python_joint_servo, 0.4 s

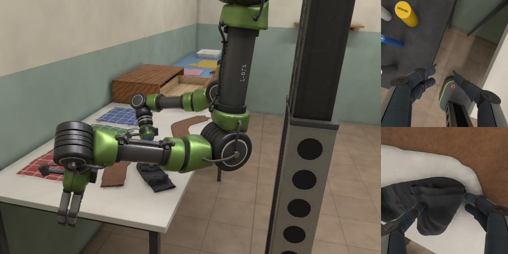R joints 4 7 73 39 -111 56, 441 -164 25, -9 13 -99, 55 -82 -16, 77, tips 0 -47 146, 12 47 147, -12 46 146. L joints 36 -4 109 43 -106 77, 433 373 150, 20 6 -98, 26 -97 0, 34, tips 0 26 145, 12 -25 147, -12 -25 147. Torso joints 751. Base. Camera 21 938 642, 20 -91 -37, -97 -23 3
right.servo_j([0.073, 0.130, 1.282, 0.688, -1.931, 0.979])
right.gripper.move(0.077)
right.move_thumb(0.000, -0.047, 0.146)
right.move_index(0.012, 0.047, 0.147)
right.move_middle(-0.012, 0.046, 0.146)
left.servo_j([0.626, -0.062, 1.895, 0.752, -1.842, 1.337])
left.gripper.move(0.034)
left.move_thumb(0.000, 0.026, 0.145)
left.move_index(0.012, -0.025, 0.147)
left.move_middle(-0.012, -0.025, 0.147)
torso.move(0.751)
base.move(0.000, 0.000, 0.000)

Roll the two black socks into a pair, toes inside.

right.servo_j([0.069, 0.128, 1.276, 0.700, -1.932, 0.981])
right.gripper.move(0.062)
right.move_thumb(0.000, -0.035, 0.145)
right.move_index(0.012, 0.037, 0.146)
right.move_middle(-0.012, 0.036, 0.146)
